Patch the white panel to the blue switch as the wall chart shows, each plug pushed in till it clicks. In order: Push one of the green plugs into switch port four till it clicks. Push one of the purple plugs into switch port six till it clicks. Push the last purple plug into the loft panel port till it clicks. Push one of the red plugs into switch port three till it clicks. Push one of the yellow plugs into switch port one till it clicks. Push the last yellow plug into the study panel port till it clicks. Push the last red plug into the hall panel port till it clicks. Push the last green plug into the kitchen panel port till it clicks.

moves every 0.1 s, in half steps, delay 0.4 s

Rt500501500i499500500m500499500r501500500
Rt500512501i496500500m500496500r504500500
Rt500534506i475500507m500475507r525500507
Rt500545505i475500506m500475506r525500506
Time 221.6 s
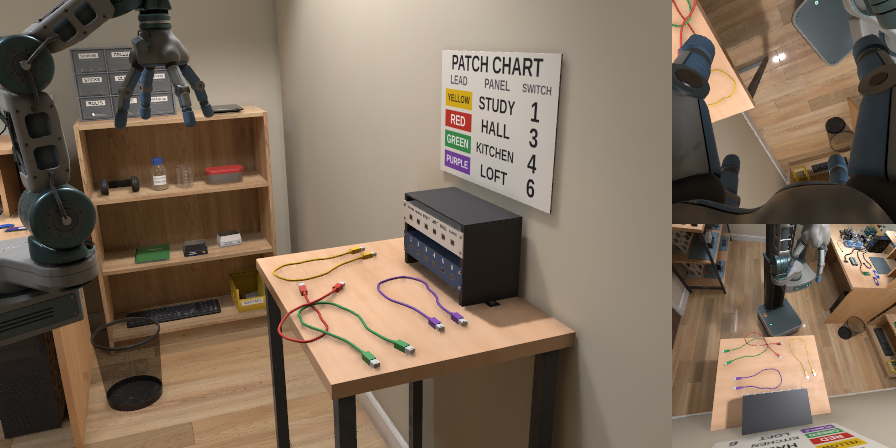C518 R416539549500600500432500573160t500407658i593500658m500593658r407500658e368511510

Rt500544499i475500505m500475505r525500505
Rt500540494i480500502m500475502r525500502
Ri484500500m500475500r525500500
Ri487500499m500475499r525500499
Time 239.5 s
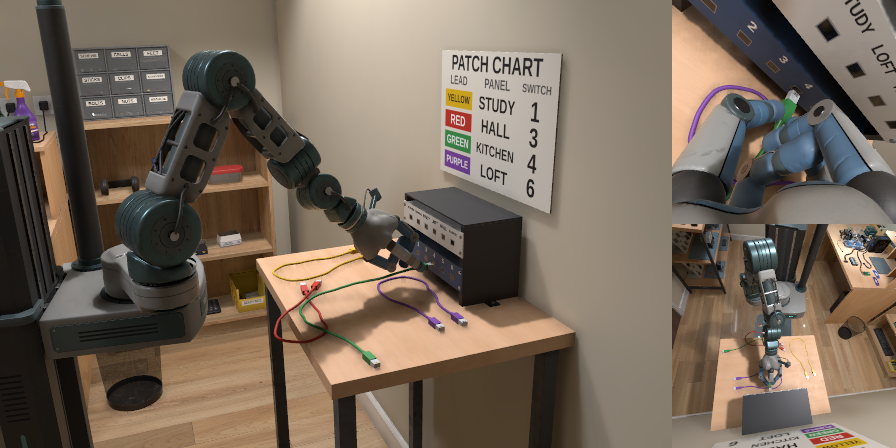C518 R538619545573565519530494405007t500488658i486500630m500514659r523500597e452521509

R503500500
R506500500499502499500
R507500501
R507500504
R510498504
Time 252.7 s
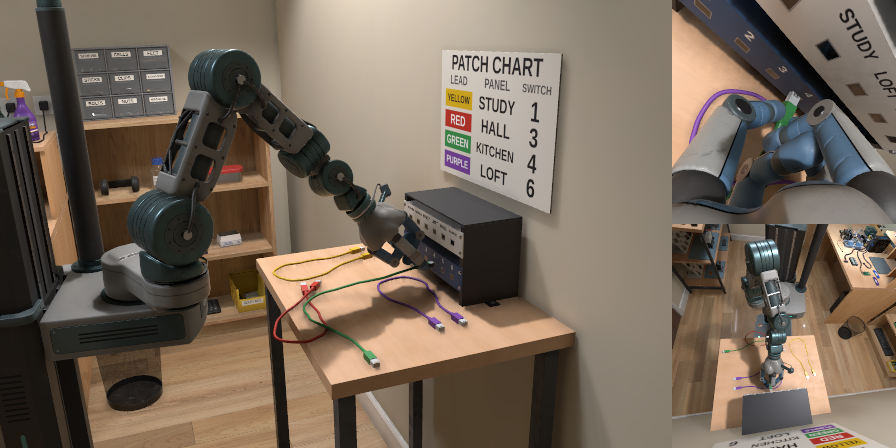C518 R540619546567573513528492404008t500489658i486500630m500516660r523500597e454520511

hold
hold
hold
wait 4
R499500501501506499500
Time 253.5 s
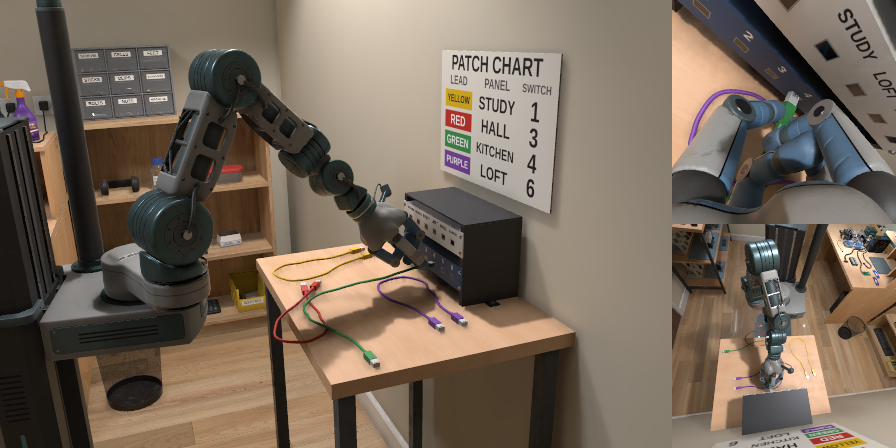C518 R540619546567573513528492404008t500489658i486500630m500516660r523500597e454520511

R494500500504514498500
R499500501504514498500
R501500501503510500500
hold
R501500501500502500500
hold
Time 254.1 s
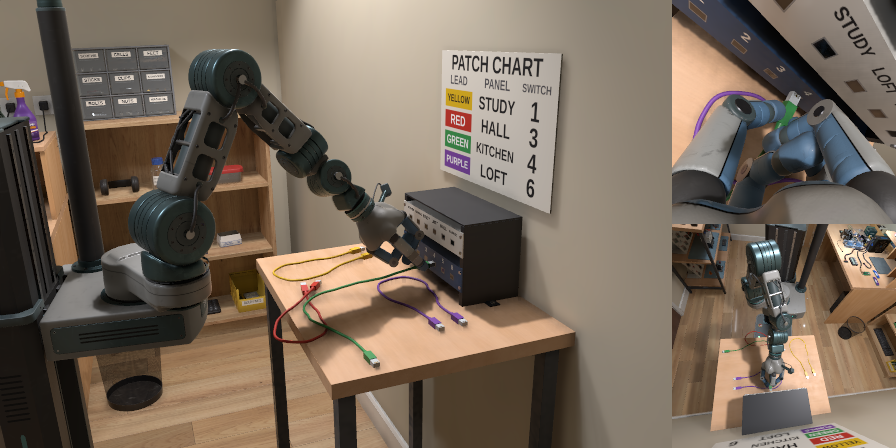C518 R539619546568573510522493403008t500489658i486500630m500516660r523500597e454520512

hold
R497498497499498501500
R496498496499494504500
R497498497499496504500
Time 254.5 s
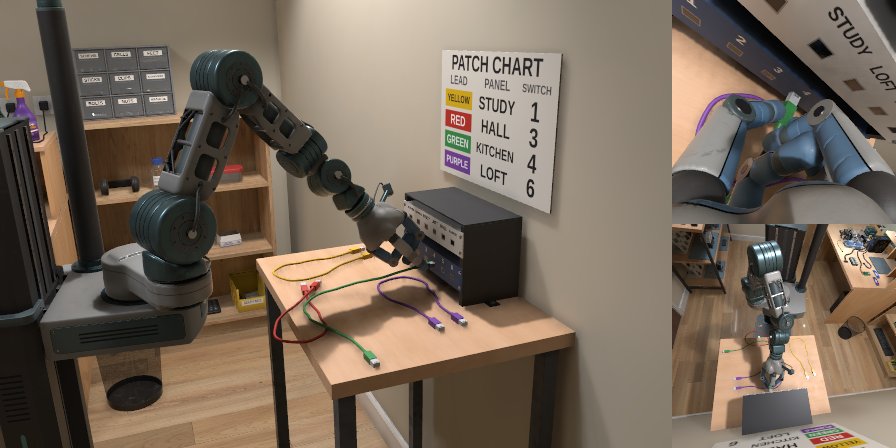C518 R540619546568573509519494402008t500489658i486500630m500516660r523500597e454521513

hold
R501500501
R503500500
R504500501
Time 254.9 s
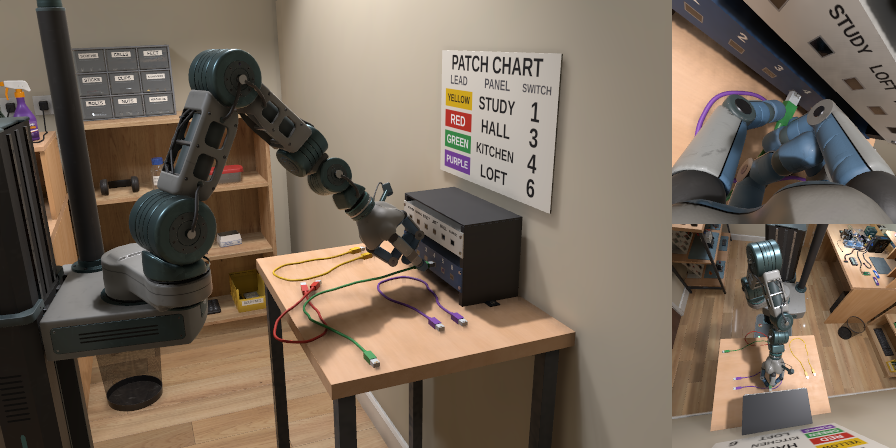C518 R539619546567574510521494402008t500489658i486500630m500516660r523500597e454520512

R504500501
R504500501
R504500501
hold
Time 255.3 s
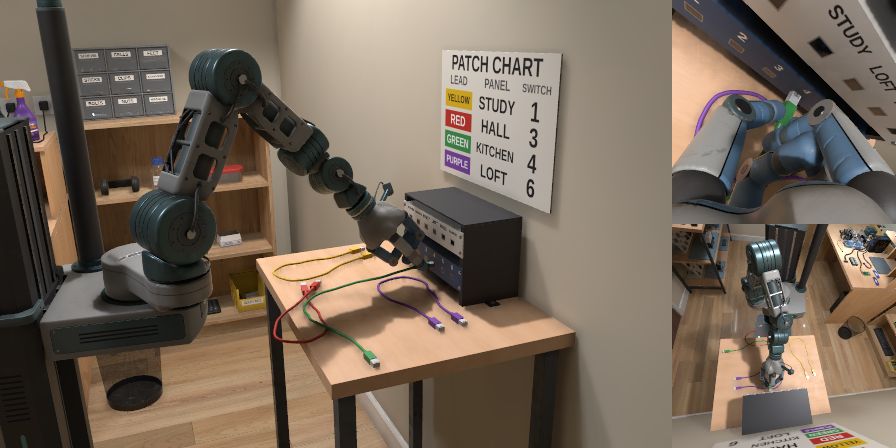C518 R539619546566574509521494402008t500489658i486500630m500516660r523500597e454520512

hold
hold
R503500500
R504500501
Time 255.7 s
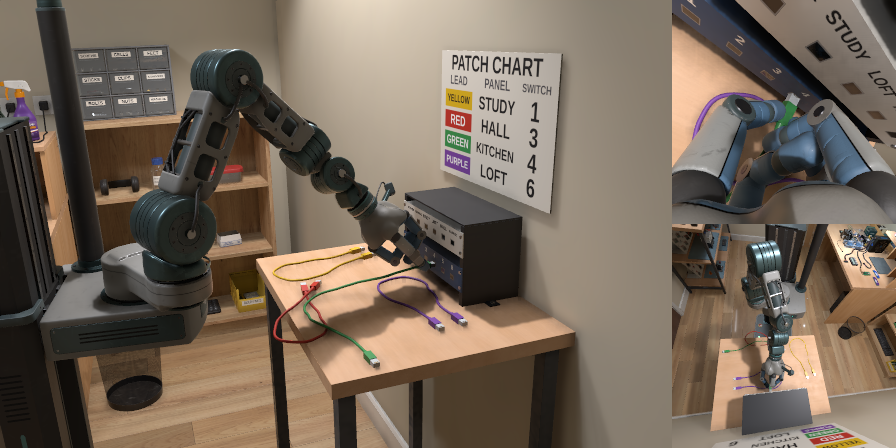C518 R540619546566574509521493402008t500489658i486500630m500516660r523500597e455520512

R506500503
R506500503t500499499m500494496
Rm500492495
R504500501t500500497m500492494
Rt500502497m500489493
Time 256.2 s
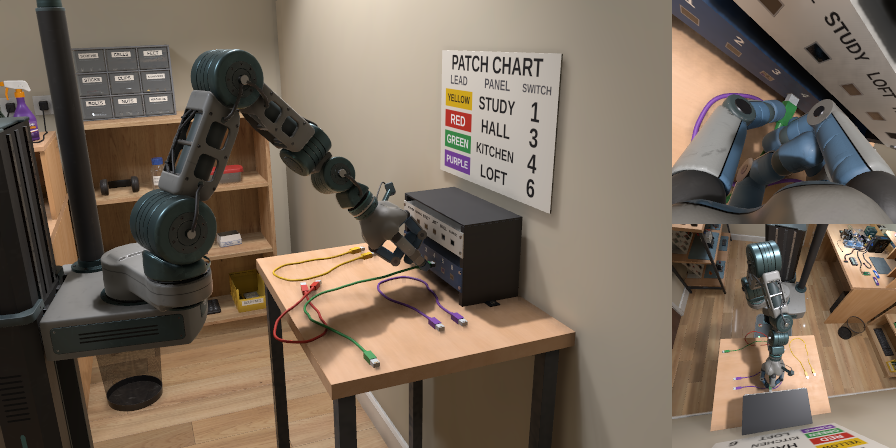C518 R540619546566574509521493402008t500489658i486500630m500516660r523500597e455520512

Rt500505497m500487492
Rt500508498m500486492
Rt500502498m500496495
Rt500500497m500502497
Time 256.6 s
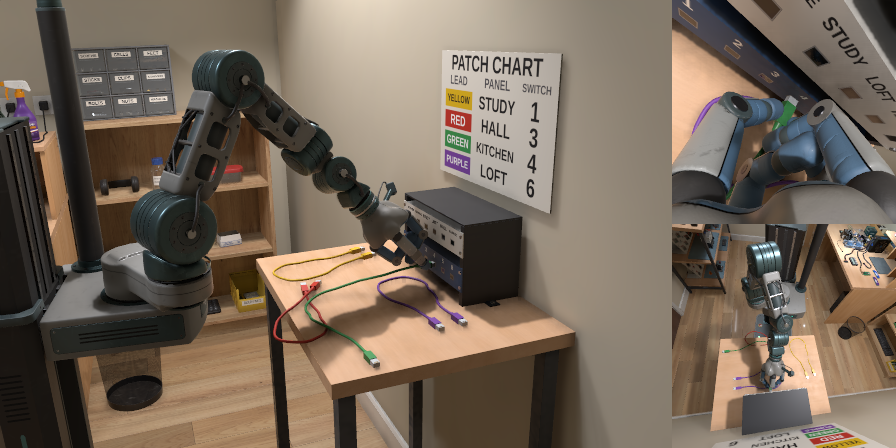C518 R541619546566574509521493402009t500486658i486500630m500514658r523500597e455521512

Rt500497497m500506498
Rt500496498m500507499
Rt500496501m500506502
Rt500498502m500501502
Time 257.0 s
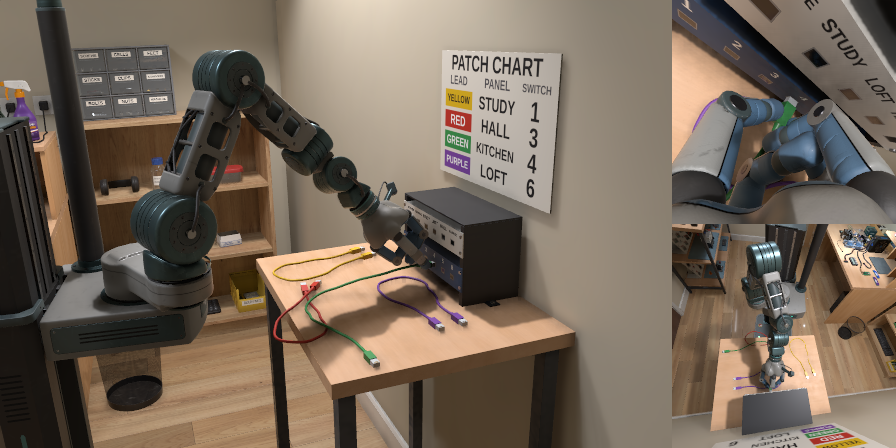C518 R541619547566574510521494402010t500486657i486500630m500515657r523500597e455521512

Rt500500503m500498502
Rm500497501
hold
hold
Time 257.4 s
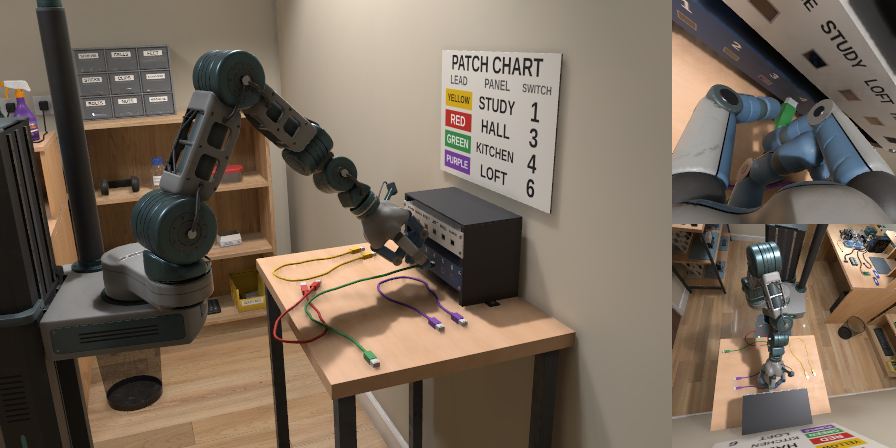C518 R541619547566574509521494402021t500482655i486500630m500521656r523500597e455521513

Rm500499500
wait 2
R494502497501496501500
R490504493504490501500
R487506491506488503500
R487506491506490503500
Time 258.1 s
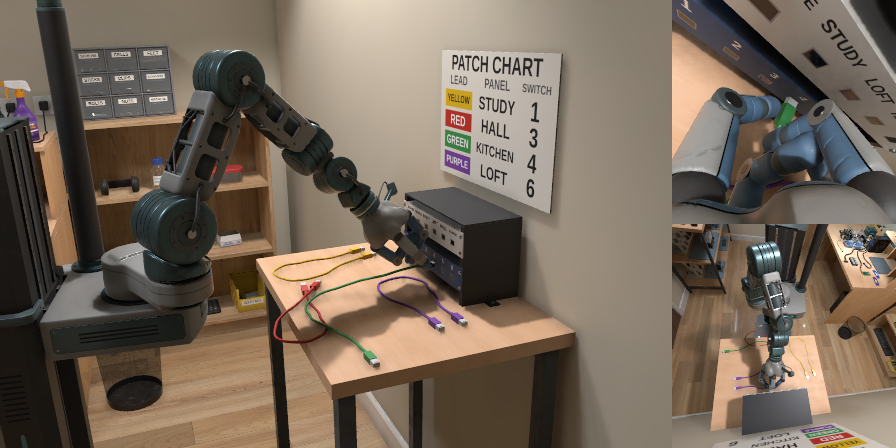C518 R541619547566574509521493402017t500482657i486500630m500518657r523500597e455521513

R487506493506490503500
R488506492506490503500
R491504495
hold
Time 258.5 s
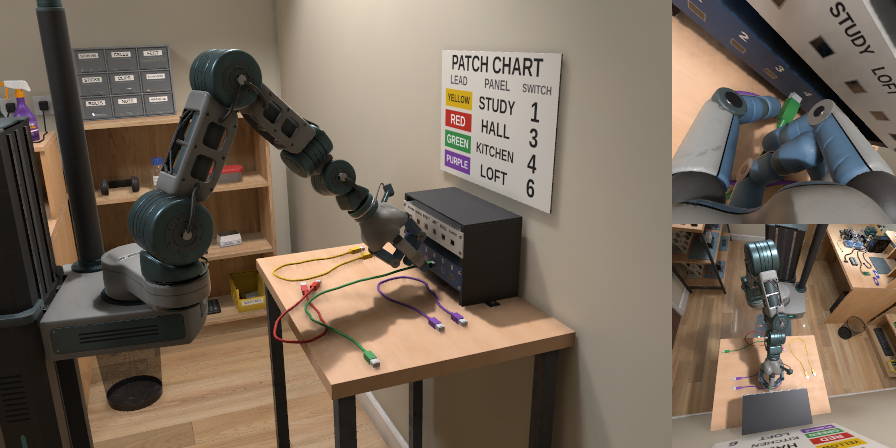C518 R540619546565575515526496404017t500482657i486500630m500518657r523500597e454520510

hold
hold
hold
Rt500510499m500489499
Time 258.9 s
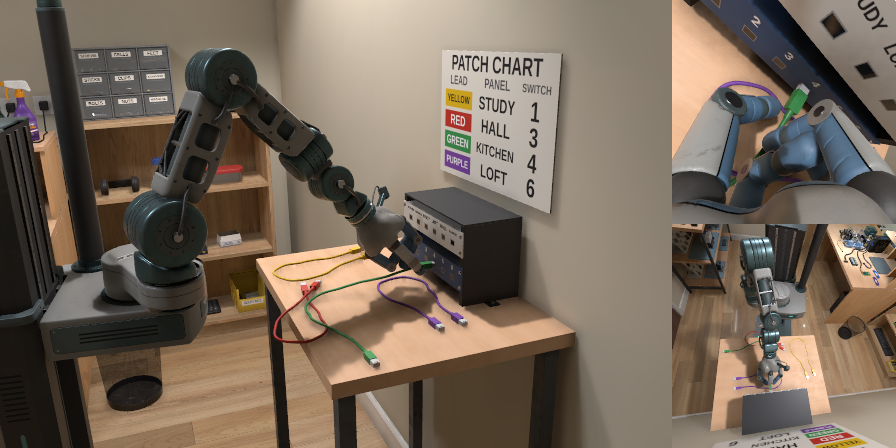C518 R537620544563575521532500405017t500482657i486500630m500518657r523500597e453520506

hold
hold
Rt500504499m500495498
Rt500507498m500491496
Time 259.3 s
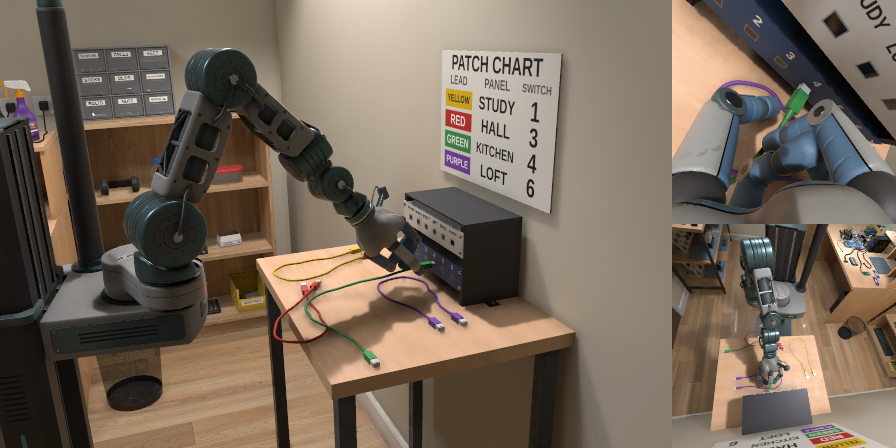C518 R537621544563575521532500405016t500482657i486500630m500518657r523500597e453520506

Rt500509497m500488494
Rt500511495m500485492
Rt500512494m500482489
Rt500513492m500479487
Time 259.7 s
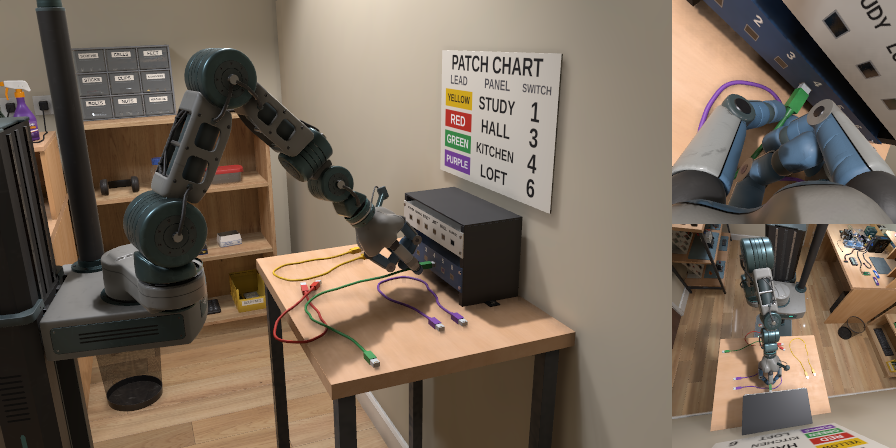C518 R537621544563575521532500405003t500489658i486500630m500511658r523500597e453520506

Rt500514491
hold
hold
R506500503
R510500504
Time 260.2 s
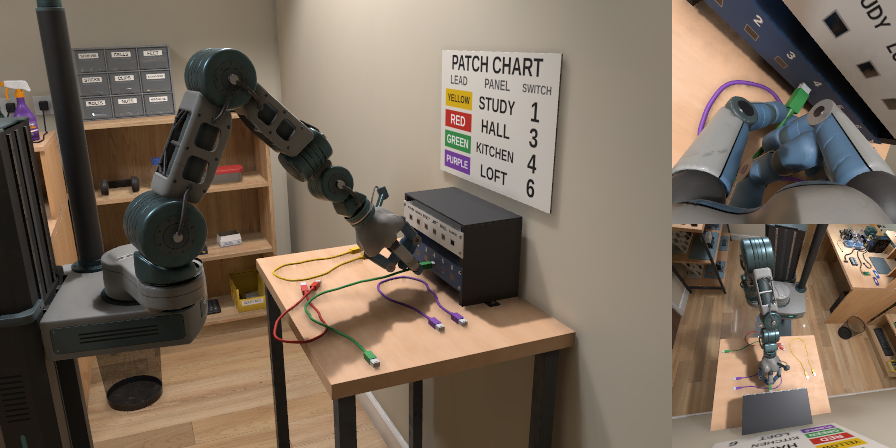C518 R537621544563575521532500405001t500491658i486500630m500511658r523500597e453520506

R514500505
R516498504
R517498505
R520498508t500502499m500495498
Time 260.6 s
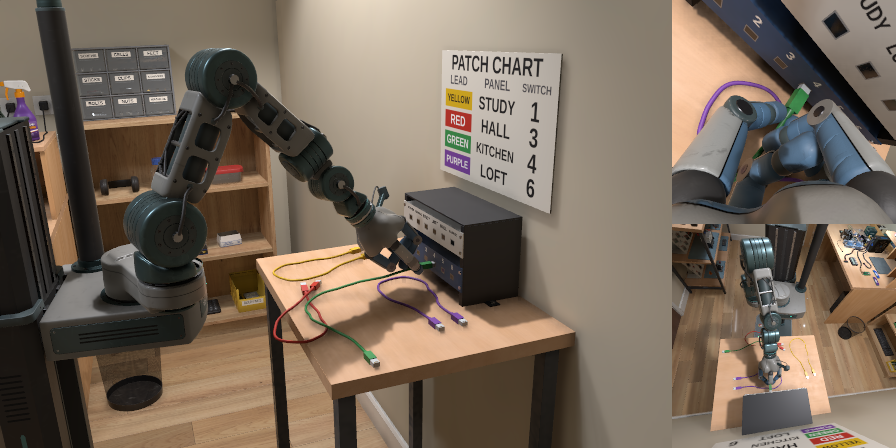C518 R537621545563575521532500405001t500491657i486500630m500511658r523500597e453520506

R522500509t500503498m500492496
R522498509t500505497m500489495
R523498508t500507496m500486493
R524498509t500509495m500483491
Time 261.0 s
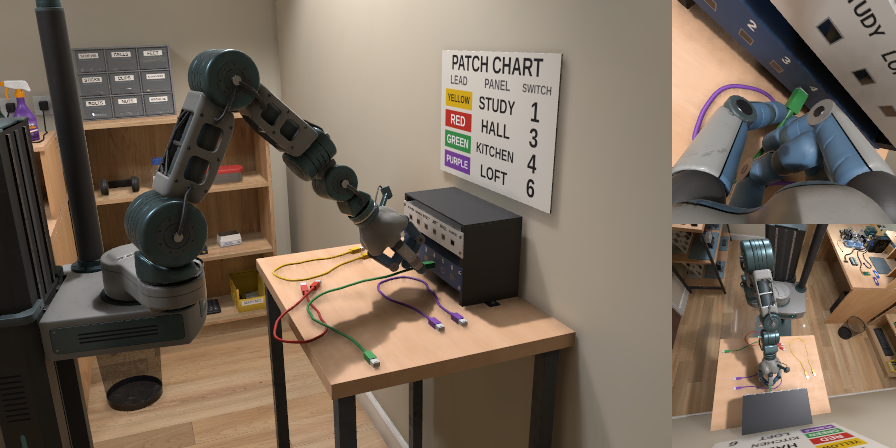C518 R539621545562575521532500405001t500491657i486500630m500511658r523500597e455520506

R524498509t500511495m500482490
hold
R519496506
R514496505
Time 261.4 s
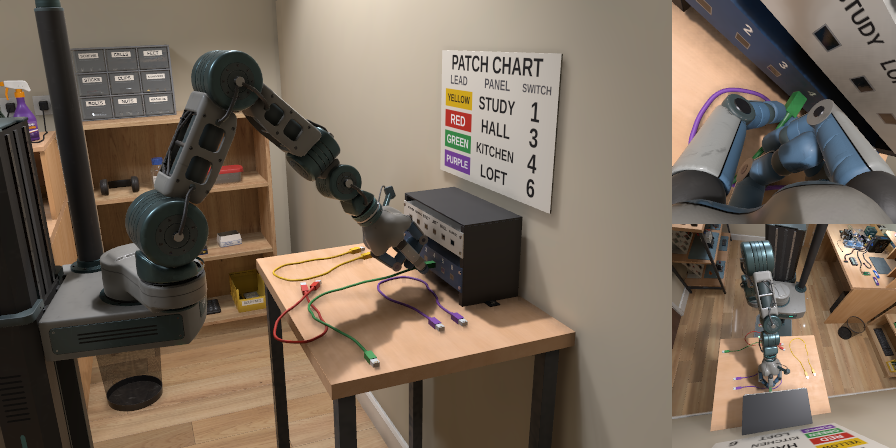C518 R540621545562576521532500405001t500490657i485500630m500510657r523500597e456521507

R510498504
R504498501
R500498500
R497498500
R497498500
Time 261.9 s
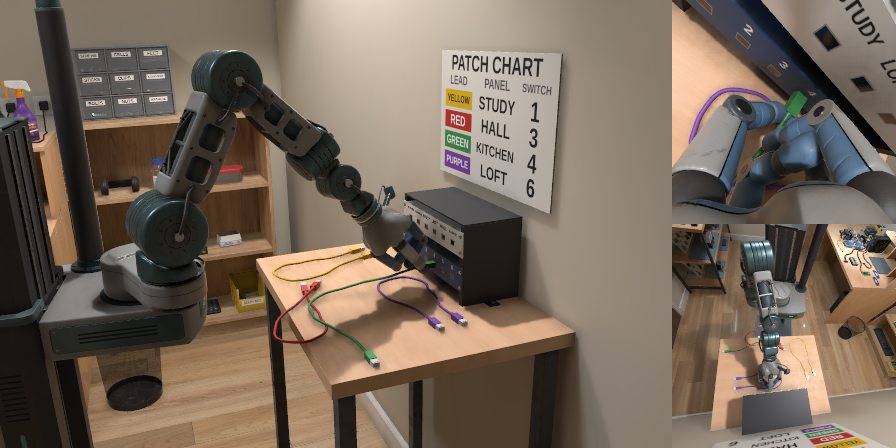C518 R540621545562576521532500405001t500490657i485500630m500510657r523500597e456521507

Rt500503498m500494497
Rt500505497m500491495
Rt500507496m500489493
Rt500510495m500485491
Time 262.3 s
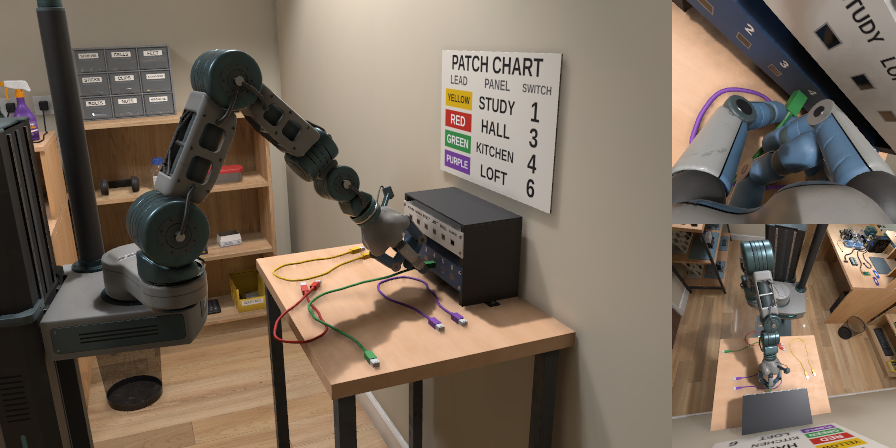C518 R540621545563575521532500405001t500490658i485500630m500511658r523500597e455520507

Rt500491497m500505498
Rt500486497m500510500
Rt500486497m500510500
Rt500492501m500509501
Rt500502503m500501501
Rt500505503m500498500
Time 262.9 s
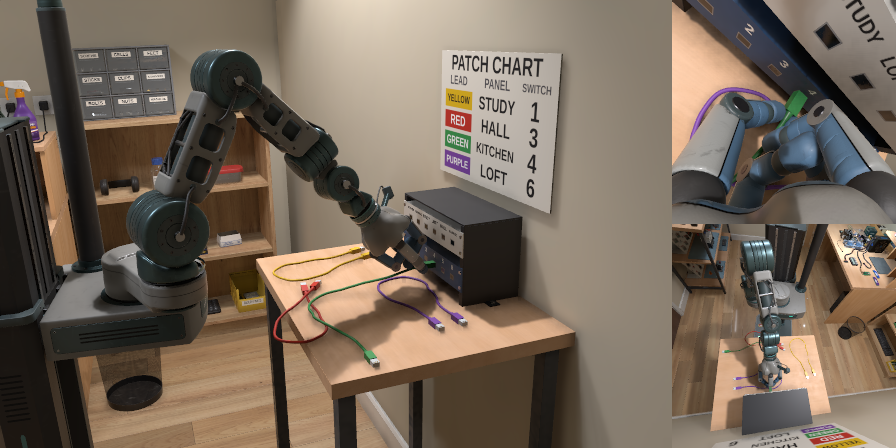C518 R540621545563575521532500405007t500487656i486500630m500513657r523500597e455520507

Rt500505501
Rt500503500m500498500
hold
Rm500499500
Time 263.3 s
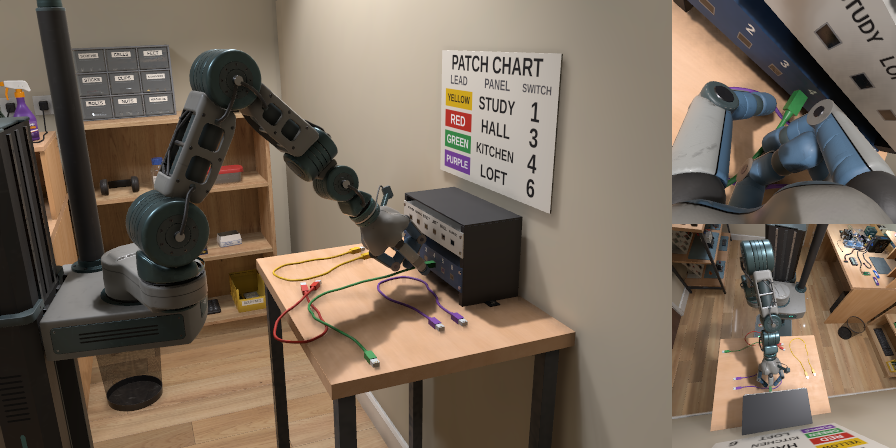C518 R540621545563575521532500405024t500478657i485500630m500521658r523500597e455520507

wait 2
R489484495
R478468488500504500500
R474460475500520500500
R479464467500538503500
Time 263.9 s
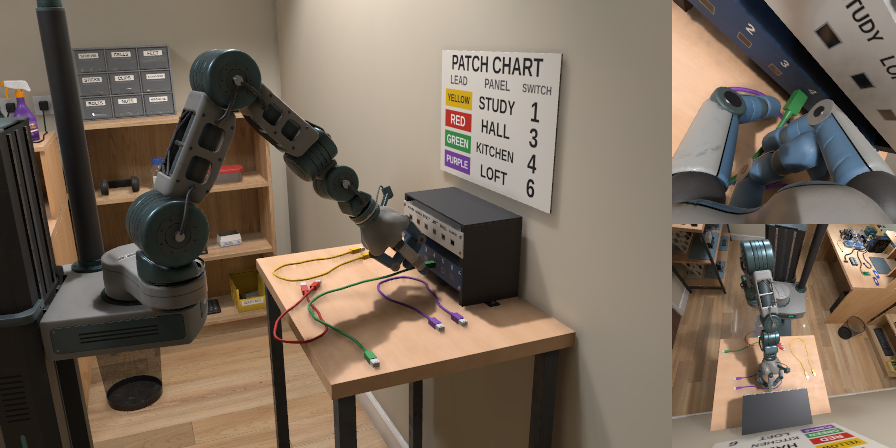C518 R540621545563575521532500405018t500482657i485500630m500518657r523500597e455520507

R487476464499550504500
R496486461499556504500
R503494459499560504500
R504498460499560504500
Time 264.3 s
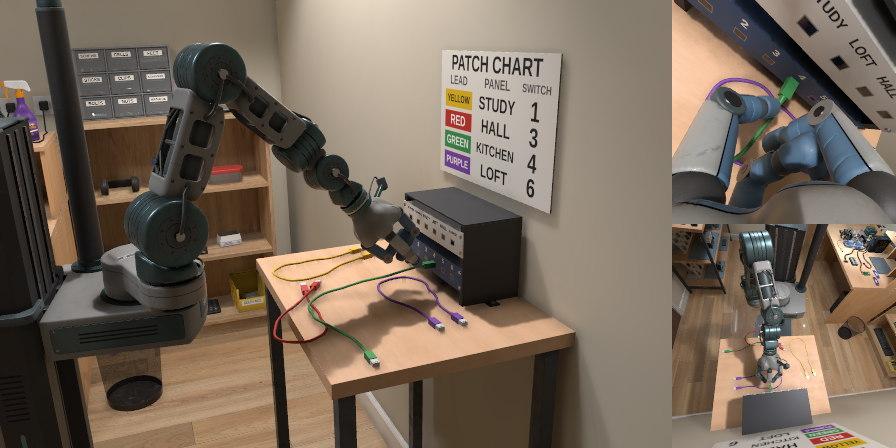C518 R535614542564575515523500403018t500482657i485500630m500518657r523500597e449517504

R506502462499558504500
R504504463500556503500
R504508463500554503500e531520532
R503510465502550504500
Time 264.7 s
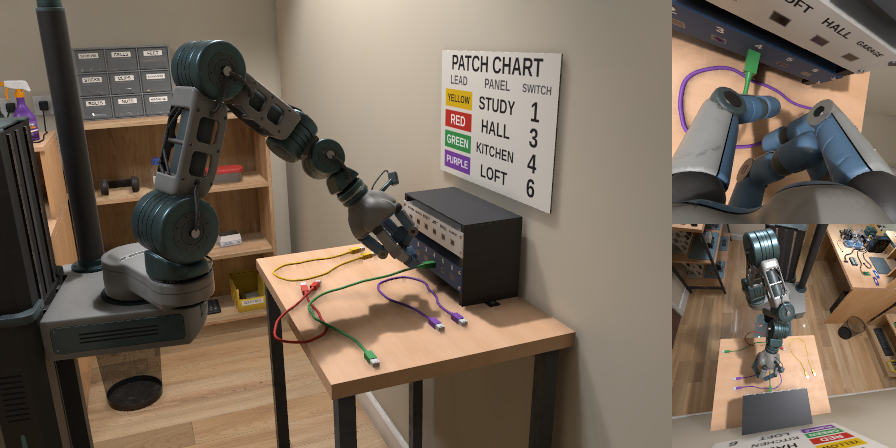C518 R534612532562577487479500402017t500482657i485500630m500518657r523500597e449517510

R503512465502548504500
R506514467501546501500
R505516469501544501500
R503516467501544501500
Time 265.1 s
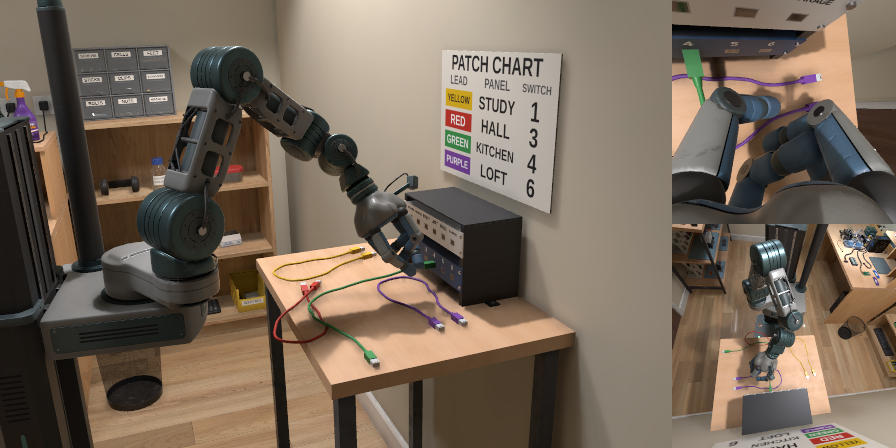C518 R535613524552579468447500415017t500482657i485500630m500518657r523500597e454519515

R505516469501542501500
R506516470501540501500
R505512474501534501500
R502508480501524501500
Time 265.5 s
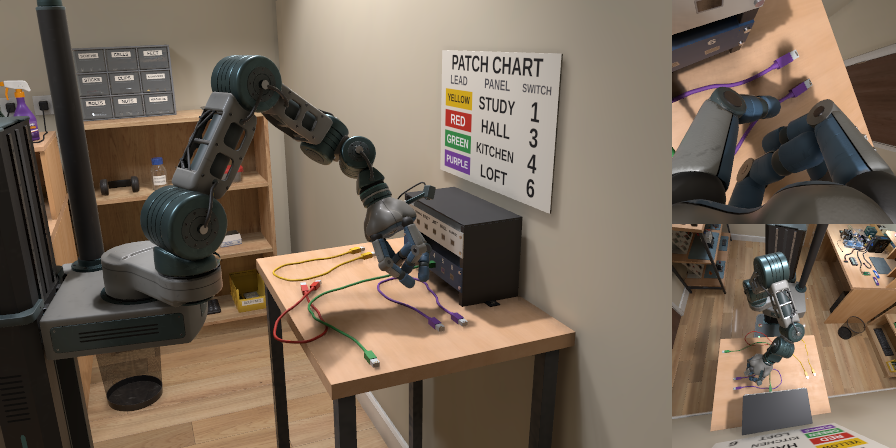C518 R535616517537581454422500437017t500482657i485500630m500518657r523500597e461523520

R501504490501512501500
R500502497500504500500
hold
hold
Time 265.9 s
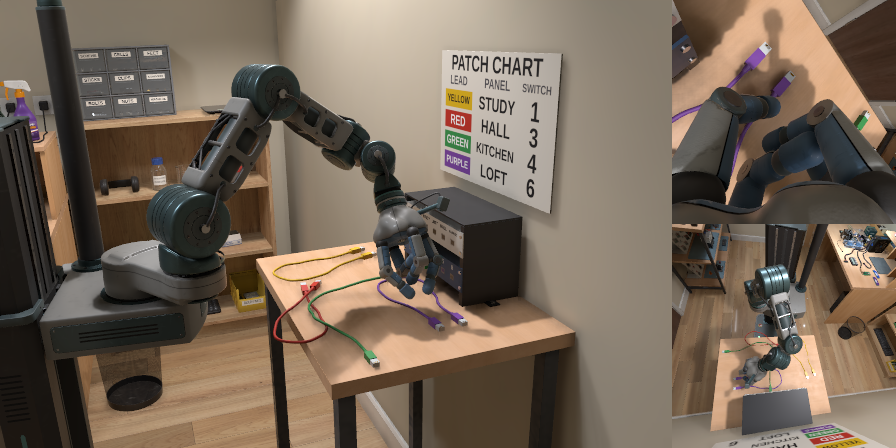C518 R536619511523582447408500460017t500482657i485500630m500518657r523500597e469527524

hold
R508512488
R518526475
R523534470
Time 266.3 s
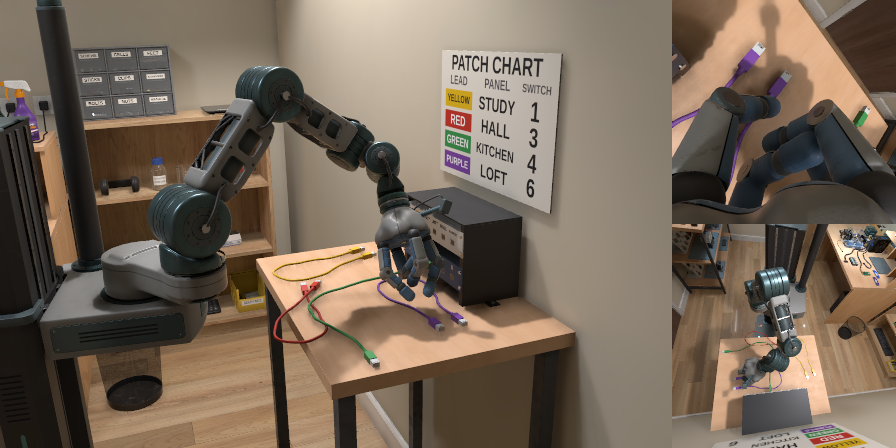C518 R536619510521582446407500463017t500482657i485500630m500518657r523500597e471528524

R520534472
R514530483
R508522488
R503512494
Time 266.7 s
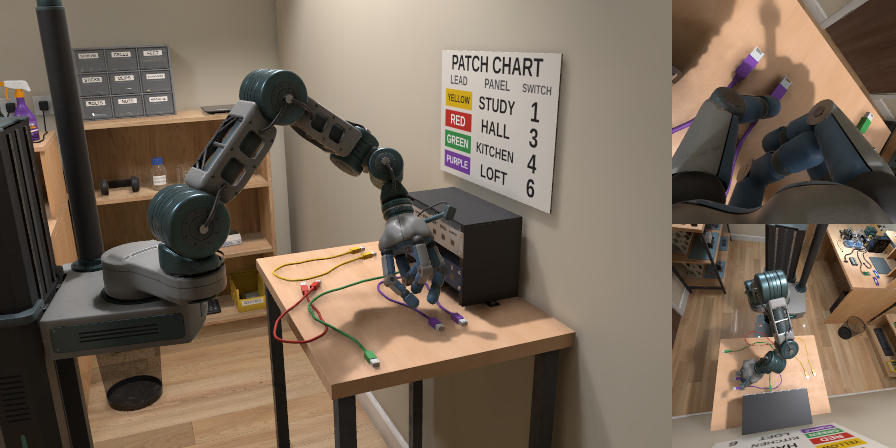C518 R538623507521582446407500463017t500482657i485500630m500518657r523500597e472530523

R499504499
R487500496501500501500t500501501
R478500491
R471500487t500502501
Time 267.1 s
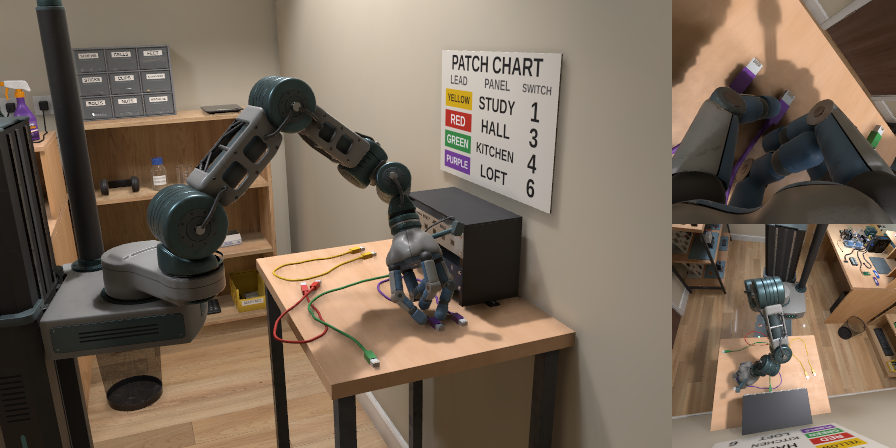C518 R540628503521582446407500463017t500482657i485500630m500518657r523500597e476533522

R471502487500500500500t500502500
R471502487t500502499
R470502488t500502498
R470502488t500502497e478494485
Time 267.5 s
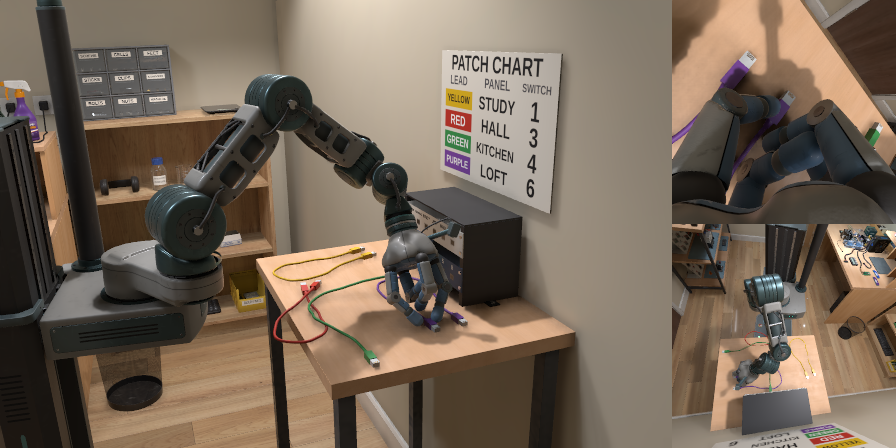C518 R538628502521582447407500463017t500482658i485500630m500518657r523500597e475532521

R473500488t500500497
R473500488t500498499
R474500490t500498501
R473500488t500499502
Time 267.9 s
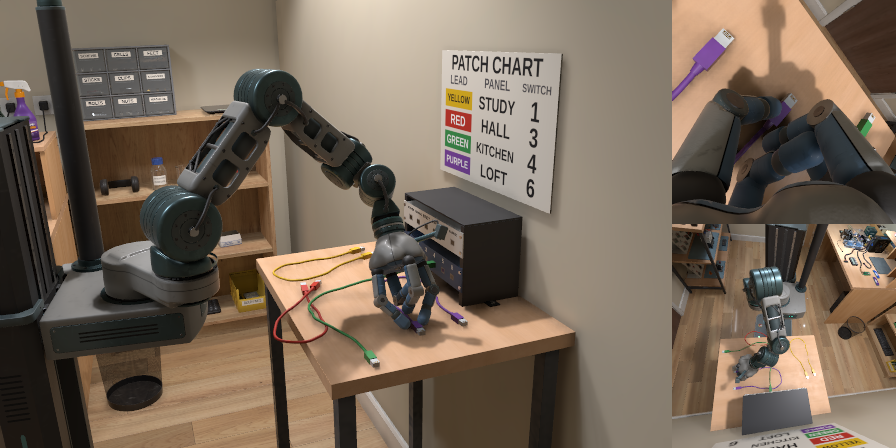C518 R531628500521582447407500463016t500484657i485500630m500518657r523500597e471529519

R473500488t500499504
R471500487t500500504
R470502488t500501503
R470504488t500503500
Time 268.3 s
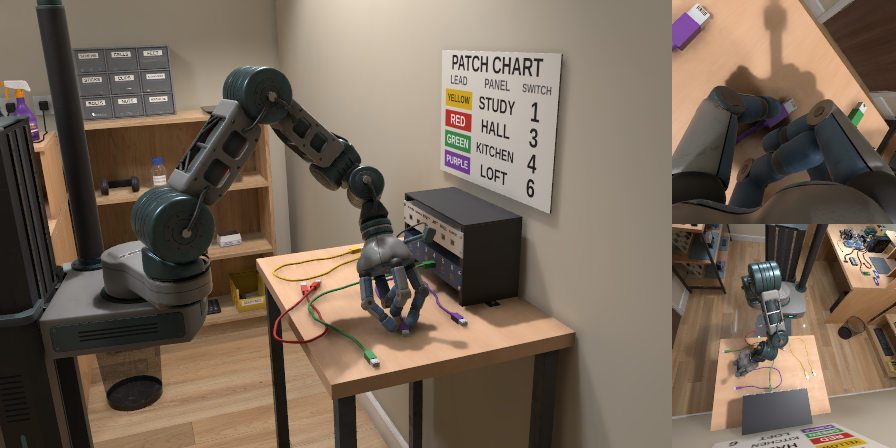C518 R526629497521582447407500463017t500482656i485500630m500518657r523500597e466528516

R473502488t500504497
R481492496t500505493
R493478510t500503492
R501470528t500500497
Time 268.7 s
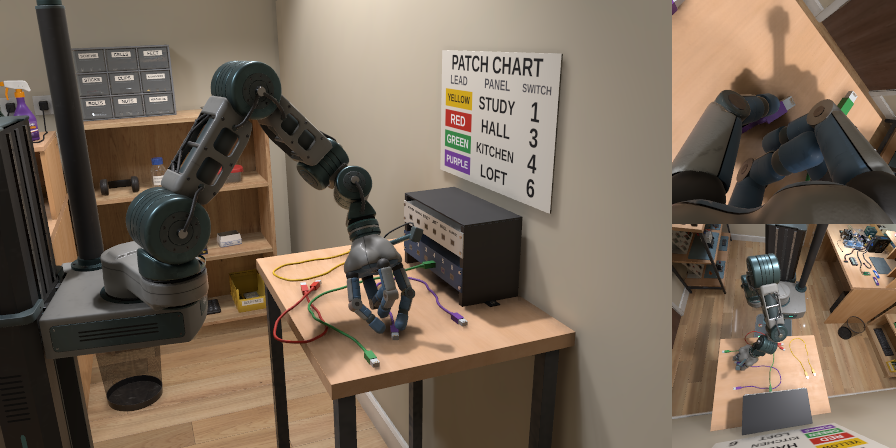C518 R520628495522582447407501463019t500481661i485500630m500518657r523500597e462525514

R504472539t500497502
R506478538t500497504
R504482531t500498503
R502490518
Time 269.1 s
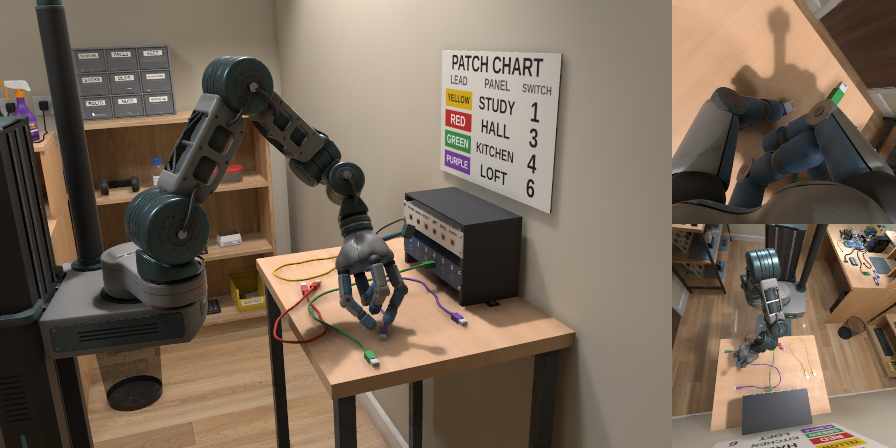C518 R517624497521582447407500463014t500485653i485500630m500518657r523500597e458523513

hold
hold
hold
R510490501499490499500
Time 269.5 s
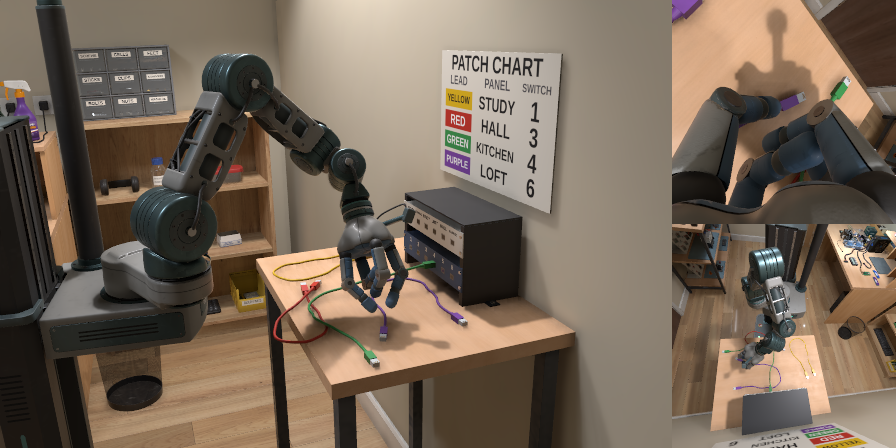C518 R518621503521582447407500463017t500482657i485500630m500518657r523500597e458522515

R521482504496478499500
R534476507493468496500
R541474509491460495500
R546478510493454493500
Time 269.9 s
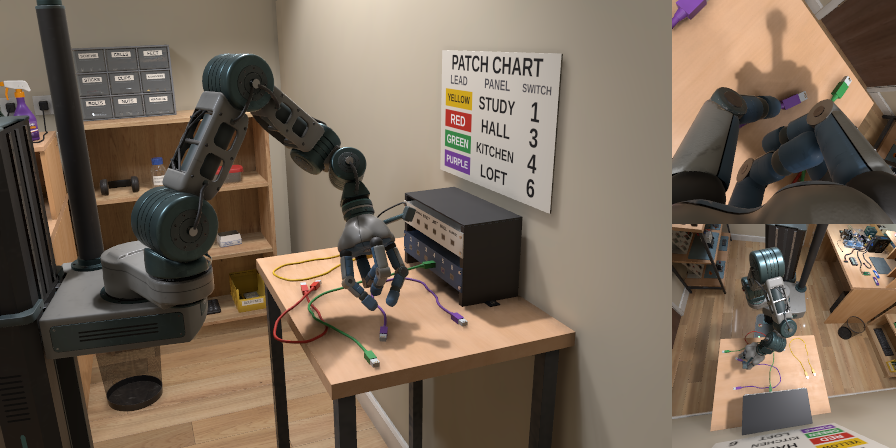C518 R518620504521582447407500463017t500482657i485500630m500518657r523500597e459522516

R547486508493452493500
R547498508493454493500
R543508507494456492500
R540518507495458490500
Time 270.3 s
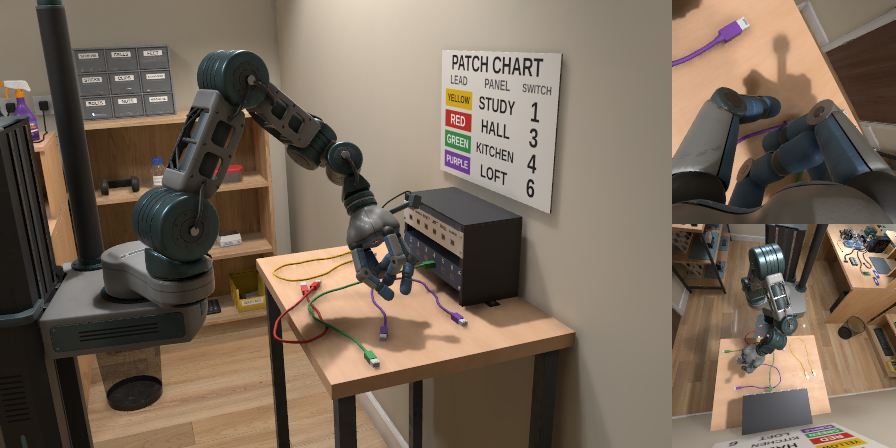C518 R526615505536579450419500441017t500482657i485500630m500518657r523500597e457521515

R537526504497462492500
R531524505497470494500
R523518502498478496500
R510510501500488497500
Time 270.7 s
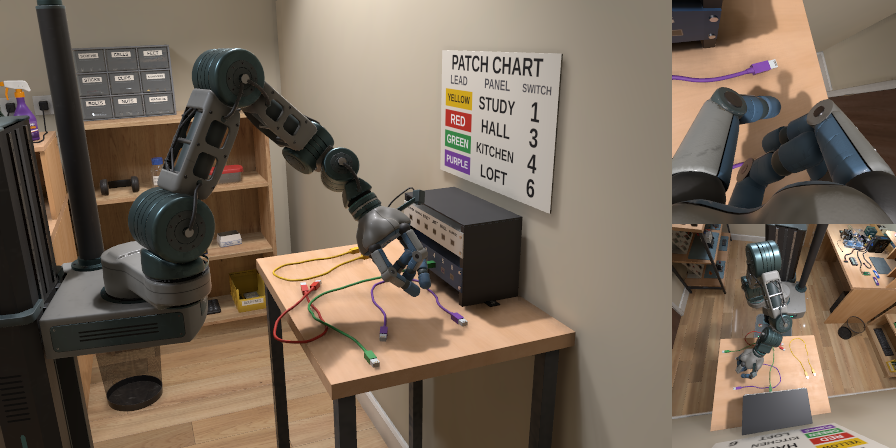C518 R536615507555574461443499418017t500482657i485500630m500518657r523500597e455520512

R503504500
hold
hold
R513508495
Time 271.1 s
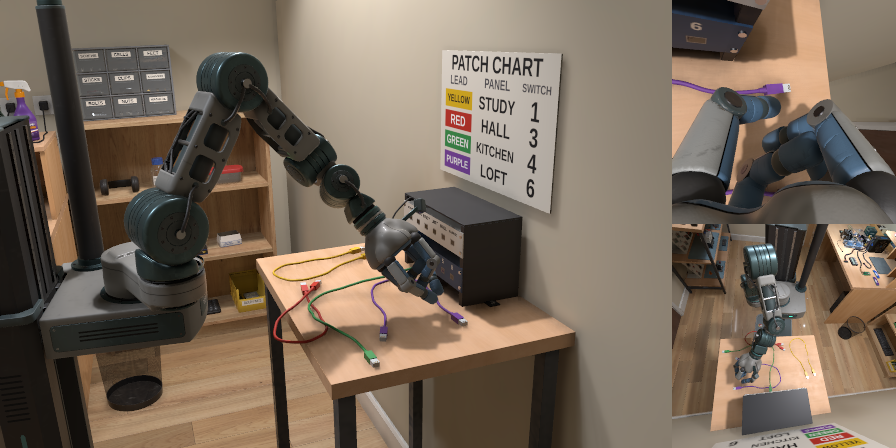C518 R542619508564571471460499408017t500482657i485500630m500518657r523500597e457522510

R527516492
R536524490500498500500
R536524490501498499500
R534524490e528526499
R529524492
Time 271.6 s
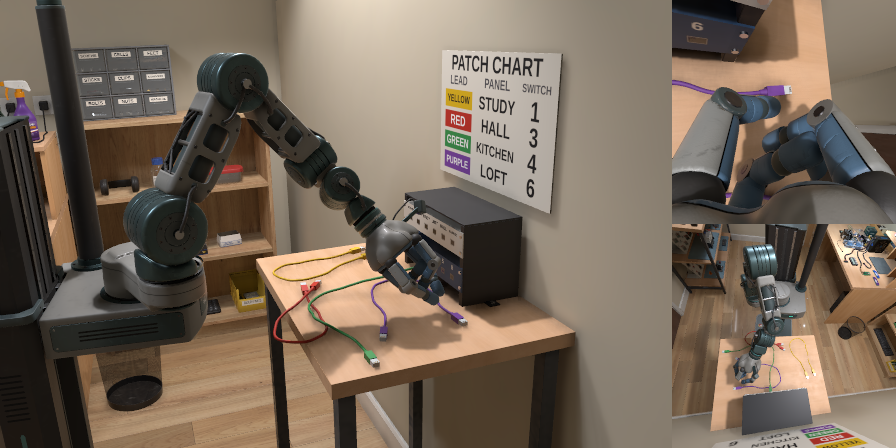C518 R543620508565571472460500408017t500482657i485500630m500518657r523500597e458522510

R517522494
R508518497
hold
R499502499
